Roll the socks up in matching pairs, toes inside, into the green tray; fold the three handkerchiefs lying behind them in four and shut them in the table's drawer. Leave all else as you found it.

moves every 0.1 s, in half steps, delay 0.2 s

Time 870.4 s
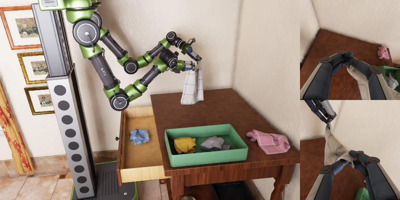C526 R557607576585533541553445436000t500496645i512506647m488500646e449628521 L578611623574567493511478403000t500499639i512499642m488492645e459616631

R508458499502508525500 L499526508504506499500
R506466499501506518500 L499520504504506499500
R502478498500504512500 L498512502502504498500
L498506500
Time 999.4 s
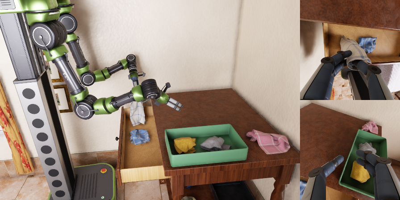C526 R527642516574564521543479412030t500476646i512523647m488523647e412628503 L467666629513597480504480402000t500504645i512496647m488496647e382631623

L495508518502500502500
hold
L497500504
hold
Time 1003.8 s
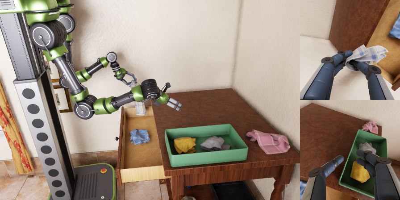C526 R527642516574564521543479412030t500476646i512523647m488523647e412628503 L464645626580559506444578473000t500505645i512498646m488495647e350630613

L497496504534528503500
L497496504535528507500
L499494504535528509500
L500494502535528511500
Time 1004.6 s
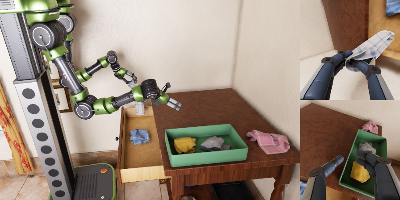C526 R527642516574564521543479412030t500476646i512523647m488523647e412628503 L464644627579561503440577520000t500504645i512498646m488495647e351631615

L501492504534530513500
L499492506534530513500
L499490506535528511500
L499490506533528511500
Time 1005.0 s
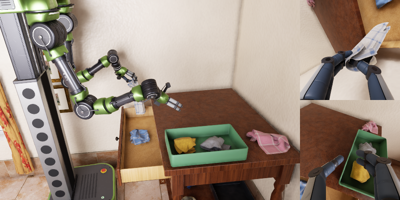C526 R527642516574564521543479412030t500476646i512523647m488523647e412628503 L465644628575566503440568543000t500504645i512498646m488495647e355631616

L501490506533528511500
L501490508532530513500
L501488508532530515500
L500484512530530517500
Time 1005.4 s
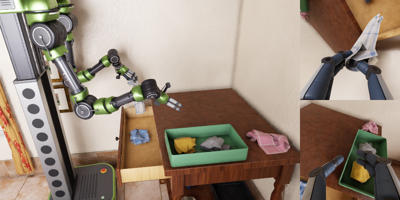C526 R527642516574564521543479412030t500476646i512523647m488523647e412628503 L465643629572570503444554563000t500504645i512498646m488495647e357631617

L500478516528530518500
L499474522527530520500
L498470526527530520500
L500468528527530520500
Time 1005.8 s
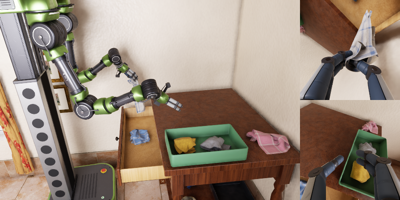C526 R527642516574564521543479412030t500476646i512523647m488523647e412628503 L465641630566575504452538579000t500504645i512498646m488495647e360632617

L497468532527530520500
L499468534527532520500
L497470536527532520500
L498474538527532520500
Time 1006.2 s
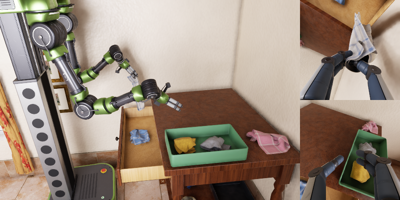C526 R527642516574564521543479412030t500476646i512523647m488523647e412628503 L465636634558581505462522590000t500504645i512498646m488495647e365632616

L496480540525530520500
L495486548523526520500
L496492556519520519500
L494496566514514516500
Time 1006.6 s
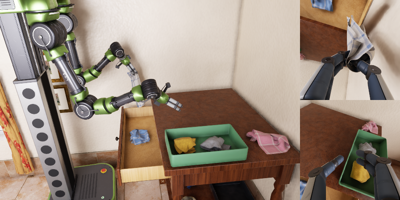C526 R527642516574564521543479412030t500476646i512523647m488523647e412628503 L465632640550586508477505597000t500504645i512498646m488495647e370632616

L493498572510508516500
L491500572508506513500
L492500568506504511500
L493500558505504509500
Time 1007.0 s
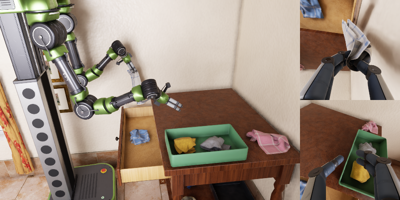C526 R527642516574564521543479412030t500476646i512523647m488523647e412628503 L464632649542590511486495599000t500504645i512498646m488495647e373632617

L493500545503502507500
L496500530503502505500
hold
hold
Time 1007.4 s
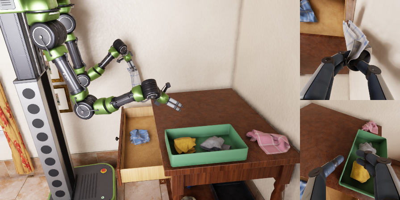C526 R527642516574564521543479412030t500476646i512523647m488523647e412628503 L463632659537592512489491599000t500504645i512498646m488495647e376632618

hold
hold
hold
hold
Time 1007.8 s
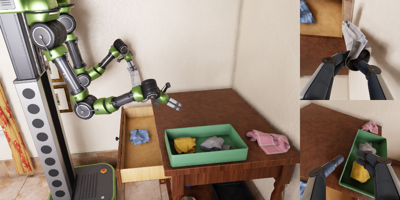C526 R527642516574564521543479412030t500476646i512523647m488523647e412628503 L463632661536592513489490599000t500504645i512498646m488495647e376632619

hold
hold
hold
hold
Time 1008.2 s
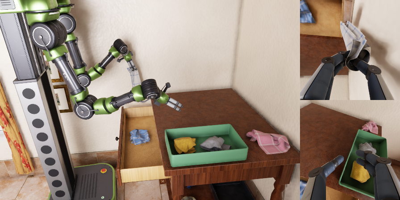C526 R527642516574564521543479412030t500476646i512523647m488523647e412628503 L463632661536592513489490599000t500504645i512498646m488495647e376632619

hold
hold
hold
hold
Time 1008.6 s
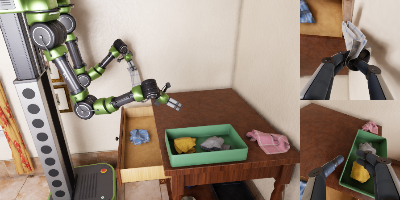C526 R527642516574564521543479412030t500476646i512523647m488523647e412628503 L463632661536592513489490599000t500504645i512498646m488495647e376632619

hold
hold
hold
hold
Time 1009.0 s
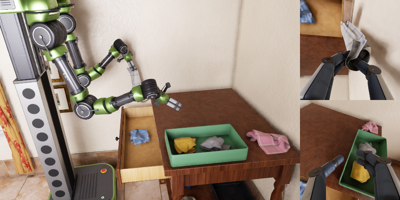C526 R527642516574564521543479412030t500476646i512523647m488523647e412628503 L463632661536592513489490599000t500504645i512498646m488495647e376632619

hold
hold
hold
hold
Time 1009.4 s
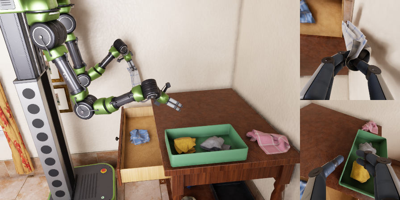C526 R527642516574564521543479412030t500476646i512523647m488523647e412628503 L463632661536592513489490599000t500504645i512498646m488495647e376632619

hold
hold
hold
L498506502499500504500
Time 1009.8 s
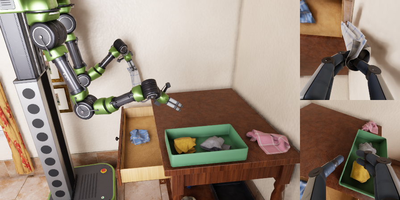C526 R527642516574564521543479412030t500476646i512523647m488523647e412628503 L463632661536592513489490599000t500504645i512498646m488495647e376632619

L499516506499500506500
L501526508499500510500
L501536510498500514500
L501544508500500516500
L501552508499500520500
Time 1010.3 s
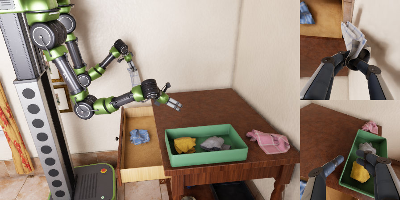C526 R527642516574564521543479412030t500476646i512523647m488523647e412628503 L463634662534593513490490599000t500504645i512498646m488495647e377631619

L501560504499500520500
L502568502499500520500
L501574496499500518500
L501576490500500516500
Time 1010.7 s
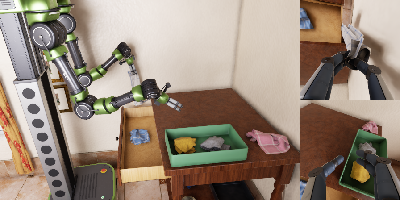C526 R527642516574564521543479412030t500476646i512523647m488523647e412628503 L463642663525596512490490599000t500504645i512498646m488495647e378631619

L501568482500500514500
L502558474501500510500
L501544464501500508500
L503536450501500504500
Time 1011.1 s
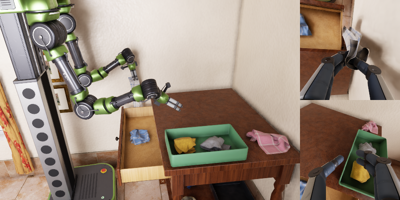C526 R527642516574564521543479412030t500476646i512523647m488523647e412628503 L464653662516598512491490599000t500504645i512498646m488495647e378631619

L503528436
L505524426504500503500
L506522420
L506524418504500503500
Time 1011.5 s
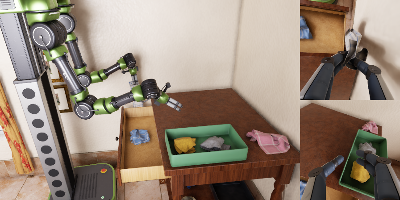C526 R527642516574564521543479412030t500476646i512523647m488523647e412628503 L464660655512598512491489599000t500504645i512498646m488495647e377631618

L506526422504500503500
L505530426506500503500
L504532430506500501500
L504534432508500501500
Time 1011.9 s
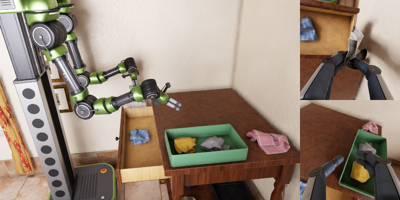C526 R527642516574564521543479412030t500476646i512523647m488523647e412628503 L466664643511598515492486599000t500504645i512498646m488495647e377631616

L504536434508498501500
L503538436508498503500
L503542436508498503500
L503542438510500501500
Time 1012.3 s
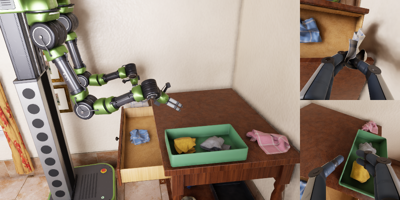C526 R527642516574564521543479412030t500476646i512523647m488523647e412628503 L466669632510598519491482598000t500504645i512498646m488495648e378631615

L503544438510500501500
L503544440510500501500
L503546442510498501500
L502546444510498501500
